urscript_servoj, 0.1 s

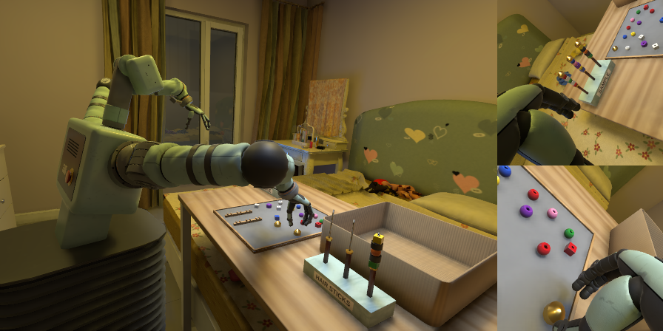R joints 75 96 -71 119 74 -72 101, 532 -385 833, 0 0 -100, 92 -39 0, 37, tips 13 15 105, 17 64 105, 3 64 105. L joints -15 135 46 95 154 -63 6, 530 240 1078, 0 0 -100, -77 64 0, 81, tips 13 10 103, 18 -89 104, 3 -90 105. Torso joints 138. Base. Camera -140 -858 1209, 66 71 -23, 74 -67 5
servoj([1.3080, 1.6835, -1.2335, 2.0827, 1.2880, -1.2515, 1.7553]) # right
rq_move(139) # right
set_thumb([0.013, 0.015, 0.105]) # right
set_index([0.017, 0.064, 0.105]) # right
set_middle([0.003, 0.064, 0.105]) # right
servoj([-0.2643, 2.3614, 0.7967, 1.6656, 2.6802, -1.1003, 0.1045]) # left
rq_move(0) # left
set_thumb([0.013, 0.010, 0.103]) # left
set_index([0.018, -0.089, 0.104]) # left
set_middle([0.003, -0.090, 0.105]) # left
set_torso([0.138])
set_base([0.000, 0.000, 0.0000])

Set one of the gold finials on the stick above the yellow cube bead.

servoj([1.3034, 1.6804, -1.2351, 2.0815, 1.2801, -1.2482, 1.7585]) # right
set_base([0.000, 0.000, -0.0005])
